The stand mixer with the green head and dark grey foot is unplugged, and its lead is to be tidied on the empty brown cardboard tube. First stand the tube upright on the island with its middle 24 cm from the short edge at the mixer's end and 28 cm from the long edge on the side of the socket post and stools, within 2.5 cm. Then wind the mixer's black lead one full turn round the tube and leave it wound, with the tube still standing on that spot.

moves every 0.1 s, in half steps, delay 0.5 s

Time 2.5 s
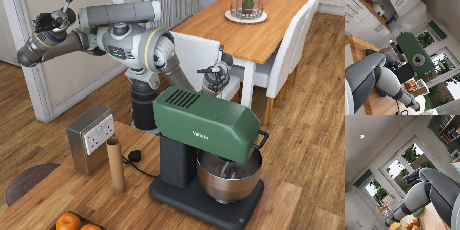C535 R397612543550494414416473453081t513490603i518589604m503590605r489590602l476588586e339674611 L530672554418488445445490583081t513510603i518411604m503411605r489410602l476412586e524747619

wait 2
Li501500500r500509501l500502501
Lm501500500r500536496l502520506
Li502500500m502500500r502554473l505545497
Lr502544457l506551473
L500500500r502520462l504533460
hold
Ll500500488
Lr500500498l500499497
L512492493494498499500r500500498l500499498
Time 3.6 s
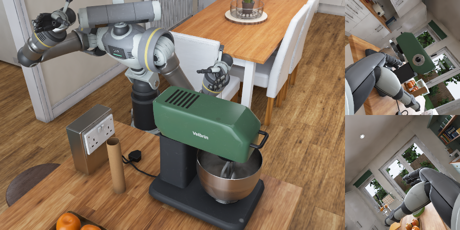C535 R397612543550494414416473453081t513490603i518589604m503590605r489590602l476588586e339674611 L530672554418488445445490583081t513510603i519411604m505411605r490458588l480446589e524747619

L532480481484492498500l500500498
L551468470473486499500r500500498
L563458462464482503500t500499500i500501500m500501500
L571452456460480512500
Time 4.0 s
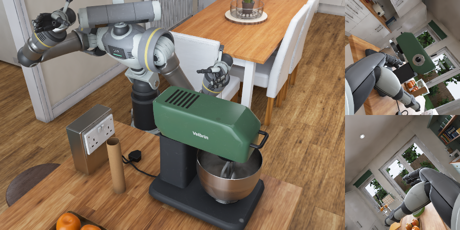C535 R397612543550494414416473453081t513490603i518589604m503590605r489590602l476588586e339674611 L530672554418488445445490583081t513511603i520411604m505411605r491467559l482468552e524747619

L573450455460478521500
L573450455460476527500e470492414
L571452454459474531500t500497501i500501501m500503500
L568454451460474535500t500499500i500500501m500501500
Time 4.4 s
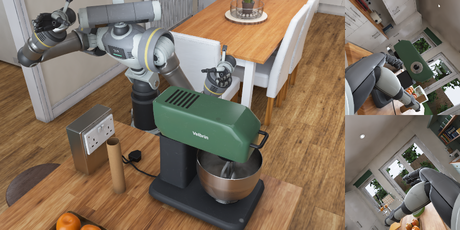C535 R397612543550494414416473453081t513490603i518589604m503590605r489590602l476588586e339674611 L538667549422480441439503580081t513511603i520411604m505411605r492467556l482467550e524747610

L564456450462474538500t500498501i500501501m500502500
L557460453465472541500t500501500m500499500
L553464454467472541500t500499500m500501500
L544468456471472542500t501500500m500499500
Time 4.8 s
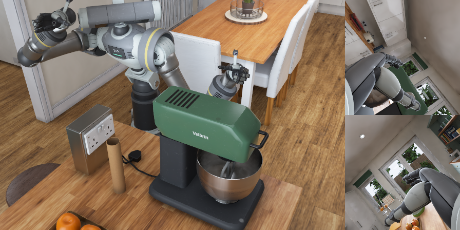C535 R397612543550494414416473453081t513490603i518589604m503590605r489590602l476588586e339674611 L555654539438449440425514565081t513509603i520412604m505411605r492467556l482468550e519744591

L538472458472470545500t500499500m500501500e411426387
L526476461474470545500t500501500e391404384
L516480463478472546500t500499500i500501500
L505484470479472548500t499500500
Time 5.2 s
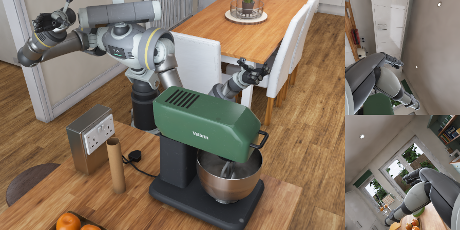C535 R397612543550494414416473453081t513490603i518589604m503590605r489590602l476588586e339674611 L570644529468420449411506545081t513508604i520413605m505413605r492467556l482468550e509738572

L498486477481472549500t500499500
L484492482483472549500
L475496485485474552500m500501500
L463502491487476552500
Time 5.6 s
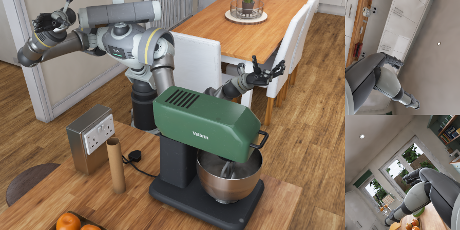C535 R397612543550494414416473453081t513490603i518589604m503590605r489590602l476588586e339675610 L579638520507407465405483525081t513508604i520413605m505414605r492467556l482468550e488718549

L453506496489478553500i500501500
L444510500490482555500
L435514502492484556500t500499500m500501500
L425518504494486556500e450412543
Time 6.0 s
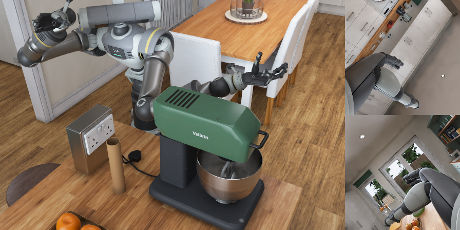C535 R397612543550494414416473453081t513490603i518589604m503590605r489590602l476588586e339675610 L578636516547413483413451510080t513507604i520414605m505414605r492467556l482468550e464687539

L418522504495488559500e459440539
L413526503497492559500e464458534
L408528504497496559500t500499500i500501500m500501500e467470533
L404530503497500559500e470480528
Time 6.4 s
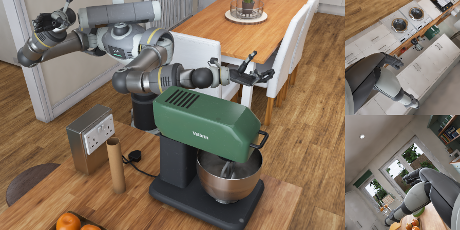C535 R397612543550494414416473453081t513490603i518589604m503590605r489590602l476588586e339674611 L569639516579439499439421503079t513507604i520415605m505415605r492467556l482468550e448658546

L402530502500504558500e473486524
L401528500502508556500e479494519
L402526498502512556500i500501500m500501500e482498516
L404526496501516554500e485502511
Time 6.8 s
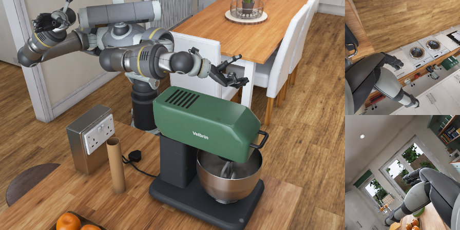C535 R397612543550494414416473453081t513490603i518589604m503590605r489590602l476588586e339674611 L551645517597478506478402502078t513506604i520415605m505415605r492467556l482468550e439648554

L405526492501518554500t500499500e488506507
L404526488499522551500e491510504
L408526487497526551500m500501500e492514500
L409526485495528550500e495518497
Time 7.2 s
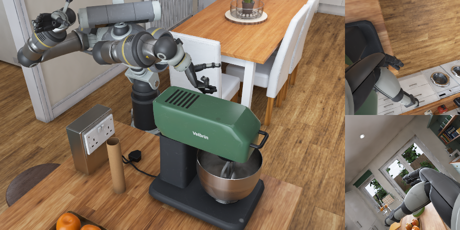C535 R397612543550494414416473453081t513490603i518589604m503590605r489590602l476588586e339674611 L528653516598521501521402502076t513505604i520416605m505416605r492467556l482468550e434646559

L411526477494528550500i500501500e498522493
L414526472488530548500e498522493
L418528467484530547500t500499500m500501500
L417528460480526546500
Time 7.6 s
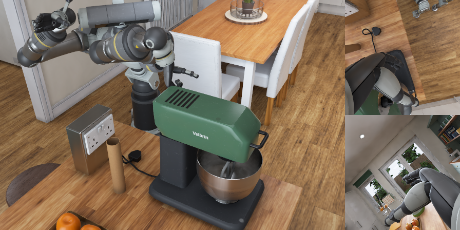C535 R397612543550494414416473453081t513490603i518589604m503590605r489590602l476588586e339674611 L506659514581557486557418495074t513504604i520417605m505417605r492467556l482468550e431648560

L416526456476522547500
L417522452470516546500e487506511
L418522448468508545500t500499500i500501500m500501500e484530504
L423520447468498545500e481548501
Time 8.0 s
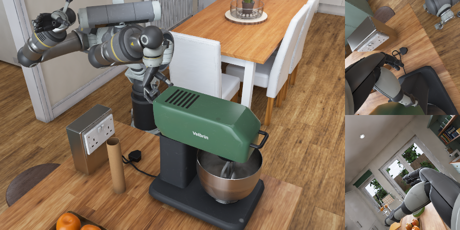C535 R397612543550494414416473453081t513490603i518589604m503590605r489590602l476588586e339675610 L486665508549580465581443484073t513504604i519418605m505418605r492467556l482468550e429651560

L426518448468490544500e478556505
L437512457474486537500e477554509
L454508470483486527500e481544510
L473506483490492516500e488528507
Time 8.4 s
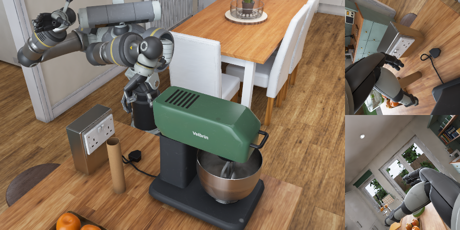C535 R397612543550494414416473453081t513490603i518589604m503590605r489590602l476588586e339674611 L466670497514581444593470479072t513503604i519418605m505418605r492467556l482468550e426653563

L489502493e495512505
L498498500498500501500
hold
L500502500
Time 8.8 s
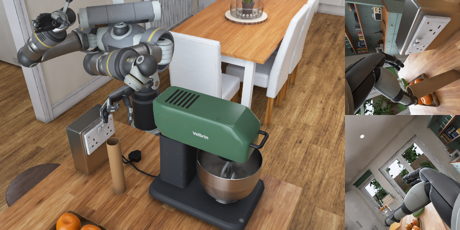C535 R397612543550494414416473453081t513490603i518589604m503590605r489590602l476588586e339675610 L450673487496570428599495490070t513502604i519419605m505419605r492467556l482468550e422664564

hold
hold
L500500500
L500502498
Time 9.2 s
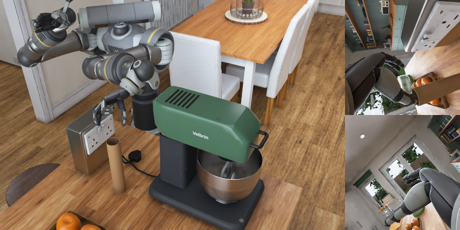C535 R397612543550494414416473453081t513490603i518589604m503590605r489590602l476588586e339674611 L448673485495567426600500493070t513502604i519419605m505419605r492467556l482468550e421665565

L500502498
hold
hold
hold
Le499492504
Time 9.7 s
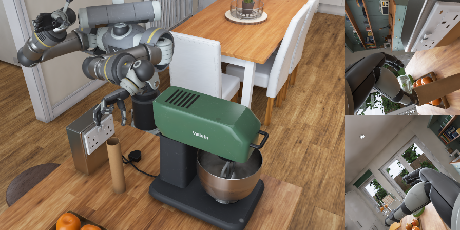C535 R397612543550494414416473453081t513490603i518589604m503590605r489590602l476588586e339674611 L448674485495567426600500493070t513502604i519419605m505419605r492467556l482468550e421665565

hold
hold
hold
hold
hold
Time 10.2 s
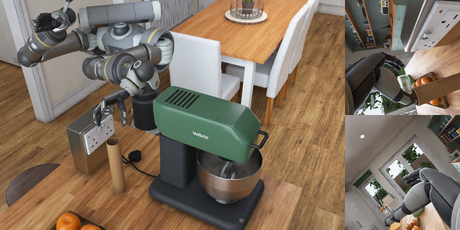C535 R397612543550494414416473453081t513490603i518589604m503590605r489590602l476588586e339674611 L448674485495567426600500493070t513502604i519419605m505419605r492467556l482468550e421665565

hold
L510512484t500499500i500501500m500501500e510512484
L519524466m500502500e524528469
L523528458500498500500e530538464
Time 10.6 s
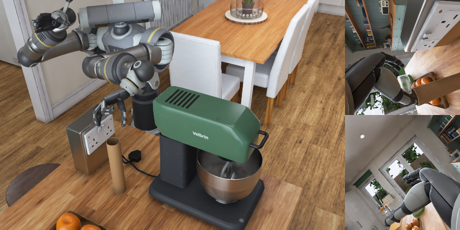C535 R397612543550494414416473453081t513490603i518589604m503590605r489590602l476588586e339674611 L448674485495567426600500493070t513502604i519419605m505419605r492467556l482468550e421664565

L521520466e528536472
L510512484e517522484
L503504495
hold
hold
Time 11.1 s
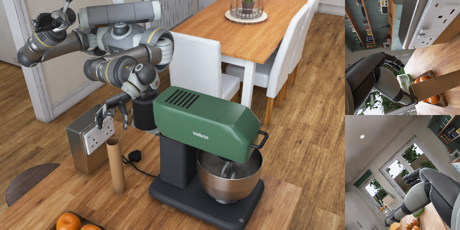C535 R397612543550494414416473453081t513490603i518589604m503590605r489590602l476588586e339675611 L450677480495567426600500493068t513501604i519420605m505420605r492467556l482468550e425670560

hold
hold
L500500502
L500498502
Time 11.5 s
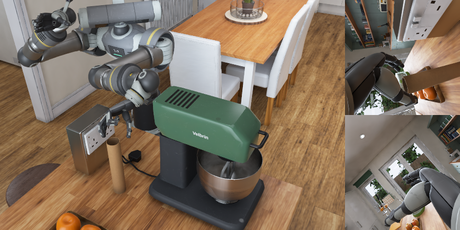C535 R397612543550494414416473453081t513490603i518589604m503590605r489590602l476588586e339674611 L453680477495567426600500493068t513501604i519420605m505421605r492467556l482468550e427672558

hold
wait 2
Le497484503
Le494456509
Le492436515
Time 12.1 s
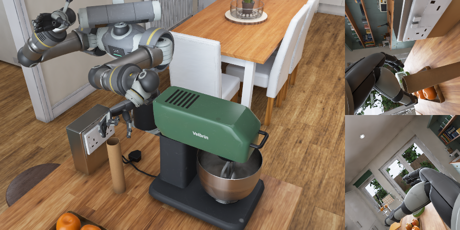C535 R397612543550494414416473453081t513490603i518589604m503590605r489590602l476588586e339674611 L453679477495567426600500494068t513501604i519420605m505421605r492467556l482468550e427672558

Le496430517
Le502430517
Le506430516
Le513430516
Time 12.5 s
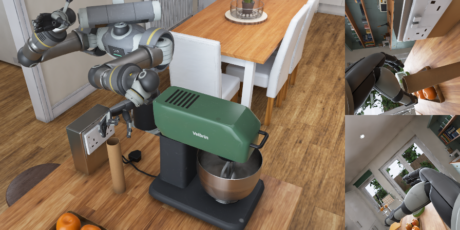C535 R397612543550494414416473453081t513490603i518589604m503590605r489590602l476588586e339675611 L453679477495567426600500494068t513501604i519420605m505421605r492467556l482468550e426668559

Le517430515
Le523430514
Le530432514
L500498500e526448511
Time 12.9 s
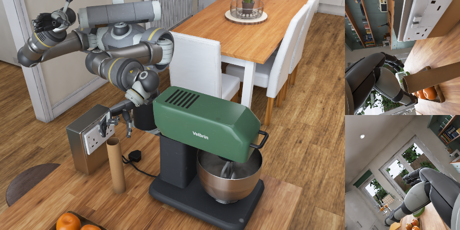C535 R397612543550494414416473453081t513490603i518589604m503590605r489590602l476588586e339674611 L453679477495567426600500494068t513501604i519420605m505421605r492467556l482468550e427652563

Le513476505
hold
hold
hold
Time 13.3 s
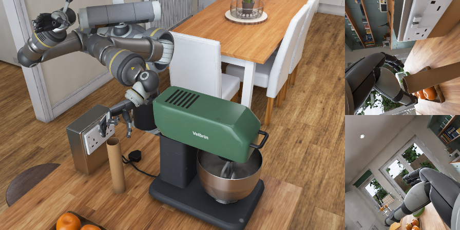C535 R397612543550494414416473453081t513490603i518589604m503590605r489590602l476588586e339674611 L453680477495567426600500493068t513501604i519420605m505421605r492467556l482468550e431637566

L499510489t500498500i501501500m500501500e512494493
L498520477t500495500i500502500m500502500r500499499e522492485
L498522475t500492501i500504501m500503500r500500498l501499498e520496485
L499520479t500497500i500503500r500499500l501500500e518500484
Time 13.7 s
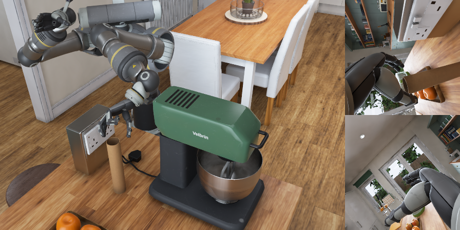C535 R397612543550494414416473453081t513490603i518589604m503590605r489590602l476588586e339675611 L453680477495567426600500493068t513501604i519420605m505421605r492467556l482468550e433634567

L498516483t500498500i500501500m500501500e516500487
L500514485t500495500i500502500m500502500r500500499l500500499e515498489
L501510490t499500500i500501500r500501500l500500501
Lt500499500m500501500r500501500l500500501
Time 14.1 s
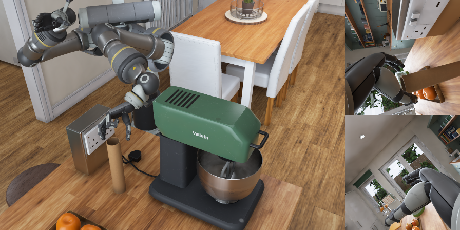C535 R397612543550494414416473453081t513490603i518589604m503590605r489590602l476588586e339675611 L452682474495567426600500493063t513498604i520422605m505422605r492466555l482468550e436633564

Lt500502500i500502500m500501500r500500501l500500501
Lt500499500i500501500m500502500
Lt500496500i500504500m500505500
Lt500492500i500507500m500508500
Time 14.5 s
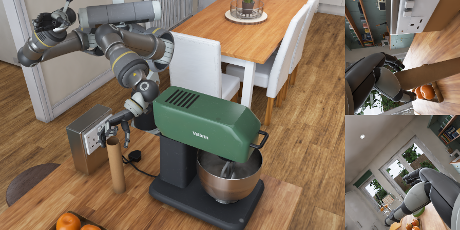C535 R397612543550494414416473453081t513490603i518589604m503590605r489590602l476588586e339675611 L452686470495567426600500493056t513493605i520425606m505424605r492466555l482467549e439633562

Lt500491500i500509500m500510500
Lt500496500m500505500
Lt500497500i500505500m500505500
Lt500499500i500501500m500501500
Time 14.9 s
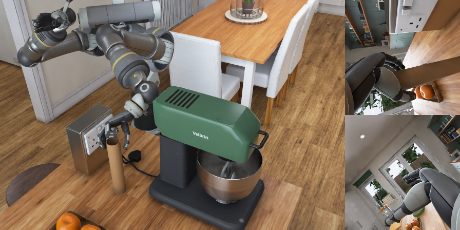C535 R397612543550494414416473453081t513490603i518589604m503590605r489590602l476588586e339674611 L452686470495567426600500493055t513494605i520426606m505426605r492467556l482467550e439633562

Lt500494499i500502499m500502499r500499498l500500498
L500498500r500500497
L500488500t500493499i500503499m500503499
L500478500i500504500r500500498l501500498e511480507
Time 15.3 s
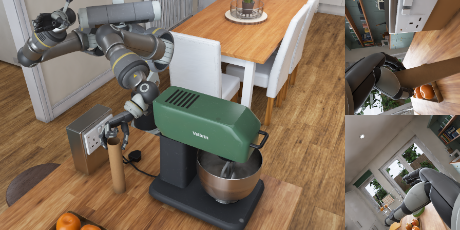C535 R397612543550494414416473453081t513490603i518589604m503590605r489590602l476588586e339674611 L452686470495567426600500494040t513487605i520434606m505435605r492467556l482467550e439633562

L500474500m500504500r500500498e514474510
L500476500r500500498l501500498e513478507
L500488500
hold
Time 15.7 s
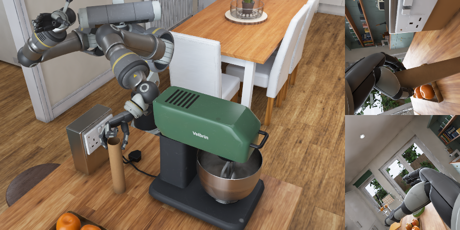C535 R397612543550494414416473453081t513490603i518589604m503590605r489590602l476588586e339675611 L452685470495567426600500494038t513485604i520435605m505435605r492466554l482467549e439633562

hold
Lr500499499l500499499
L501500504
L510502519500502500500e508482510
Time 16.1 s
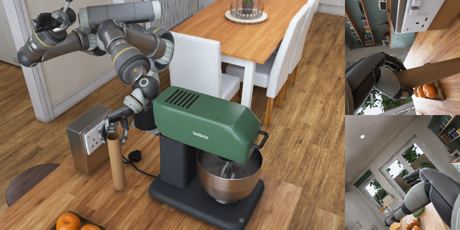C535 R397612543550494414416473453081t513490603i518589604m503590605r489590602l476588586e339675610 L452680470495567426600500493036t513485604i520436605m505436605r492467551l483467547e442628564

L519502538e519460521
Re500500502 L526500552500504500500e528450528
L525504556e536448528
L520506544500504500500e538456522
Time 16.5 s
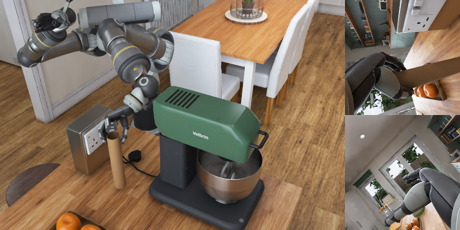C535 R397612543550494414416473453081t513490603i518589604m503590605r489590602l476588586e339674610 L452680470495567426600500493036t513485604i520436605m505437605r492466551l483467546e442628564

L513510530e533468515
L508516517e524484504
L502520507e521492497
L500520500e518496494
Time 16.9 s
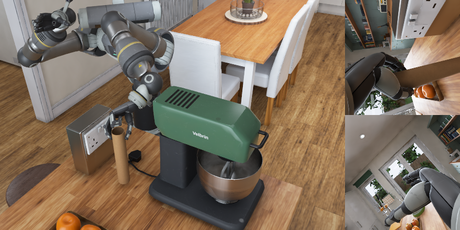C535 R397612543550494414416473453081t513490603i518589604m503590605r489590602l476588586e339674611 L456680479494567426600500491036t513485604i520436605m505437605r492466550l482466545e447618569

L500514500t501496500i500502500m500502500e516496496
Lt500499500i500501500m500501500
L500500500t500501500i500499500m500499500
hold
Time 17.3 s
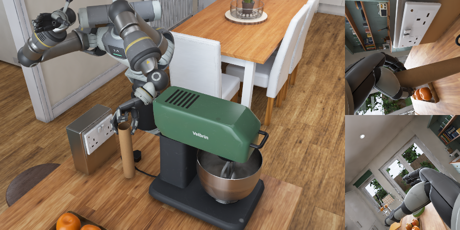C535 R397612543550494414416473453081t513490603i518589604m503590605r489590602l476588586e339675611 L459683485492566426599500490036t513485604i520436605m505437605r492466550l482466545e452614571

Lt500501500i500499500m500499500
Lt500501500i500499500m500499500
Lt500503500i500497500m500497500
Lt500506500i500494500m500493500r500500502l500500501
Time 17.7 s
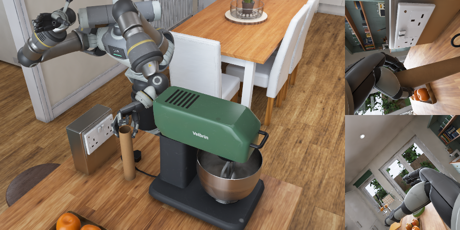C535 R397612543550494414416473453081t513490603i518589604m503590605r489590602l476588586e339674611 L459686485493567426600500490037t513486605i520436605m505436606r492466550l482466545e455613570

Lt500506500i500494500
hold
Lr500500502l500500501
Ll500500501
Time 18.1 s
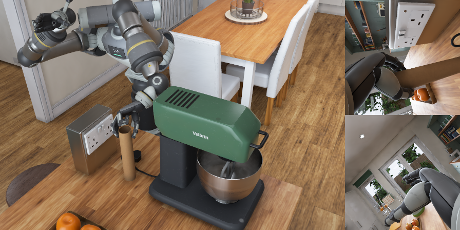C535 R397612543550494414416473453081t513490603i518589604m503590605r489590602l476588586e339674611 L459686485493567426600500490040t513487605i520434605m505435606r492466550l482466545e455613570

Ll500500501
Lr500500502l500500501
Ll500500501
Ll500500501
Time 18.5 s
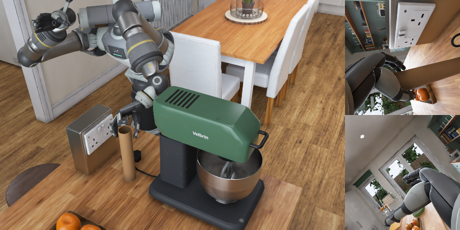C535 R397612543550494414416473453081t513490603i518589604m503590605r489590602l476588586e339674611 L459686485493567426600500490053t513493605i520428605m505428606r492466553l482466547e455613570

Lr500500501l501501502
L501500502t500502500i500498500m500498500
L504498516502506500500t500503500i500497500m500496500l500500501e519488505
L511496532504510501500t500502500i500499500m500498500l500500501e528480511
L517502548505514503500t500504500i500496500m500496500
L518514560505520503500t500502500i500498500m500498500e510494502
L519530563507528504500t500504500i500496500m500496500e494514484
L520546559511532505500e487534464
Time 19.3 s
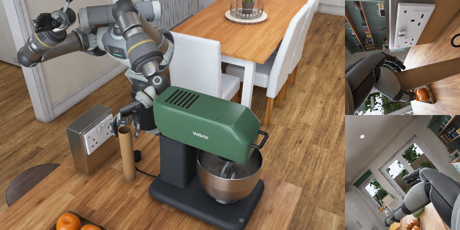C535 R397612543550494414416473453081t513490603i518589604m503590605r489590602l476588586e339675611 L459686486491567426599500488056t513495605i520426605m505427606r492466555l482467550e457612571

L518558550511534505500e494544451
L517562546511534505500
L516564541511534505500
L515568537511532505500
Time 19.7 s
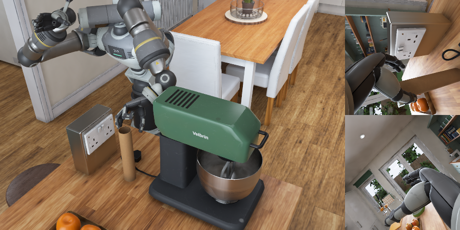C535 R397612544550494414416473453081t513490603i518589604m503590605r489590602l476588586e339674611 L462689498479570431596503473062t513498605i520423606m505423606r492466555l482467550e459611571

L508570525510526502500
L504568517506520501500e528536464
L502558509e526530471
L500546500502504500500e512528478
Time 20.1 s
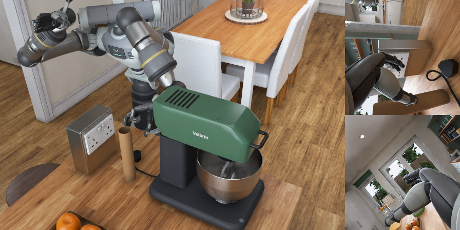C535 R397612544550494414416473453081t513490603i518589604m503590605r489590602l476588586e339674611 L466702510460574445586510450066t513500605i520421606m505421606r492466555l482467550e461620560

L497526497
L499510498500500500500
hold
hold
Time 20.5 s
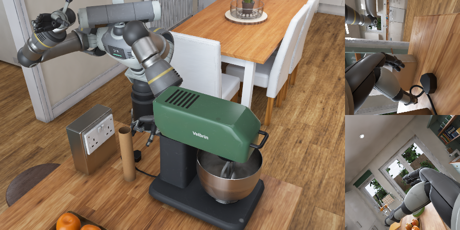C535 R397612543550494414416473453081t513490603i518589604m503590605r489590602l476588586e339675611 L467716514451575456577514438066t513500605i520421606m505421606r492466555l482467550e467628552

L493512494498500501500t500499500i500501500m500501500
L485526486495502505500t500496500m500502499l500500499
L484532483494502507500t500499500m500501500l500500499
L485528486495500505500t500498500i500501500m500501500
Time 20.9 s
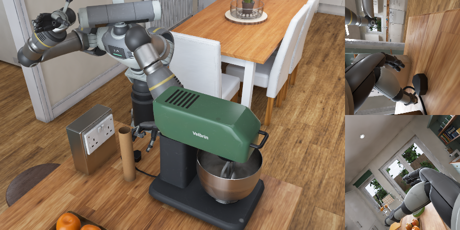C535 R397612543550494414416473453081t513490603i518589604m503590605r489590602l476588586e339674611 L467720513451575456577514438066t513500605i520421606m505421606r492466555l482467550e468631550

L488522489495500503500t500490500i499505500m500505500r500500499l500500499
L490518491t500498500i500502500m500503500r499500500l500500501
L492518492t500497500i500502500m500502500
L492516492500500502500t500503500r500500501e487520493
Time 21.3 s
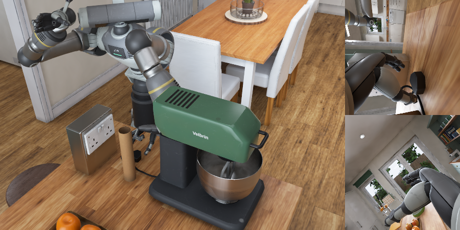C535 R397612543550494414416473453081t513490603i518589604m503590605r489590602l476588586e339675611 L464724511448572455576515437063t513498605i520422606m505423605r492466555l482467550e468635548

hold
hold
L500498500
Lt500499500i500501500m500502500
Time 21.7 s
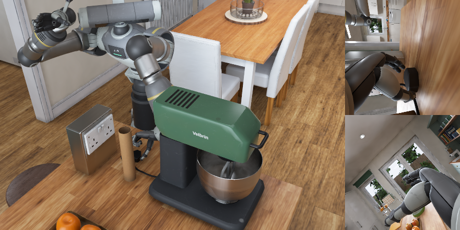C535 R397612543550494414416473453081t513490603i518589604m503590605r489590602l476588586e339674611 L462729509447571453576515436056t513494605i520425606m505426605r491466555l482467550e468639546

Lt500496500i500505500m500505500
Lt500492500i500508500m500508500
Lt500490500i500510500m500510500
Lt500490500m500505500
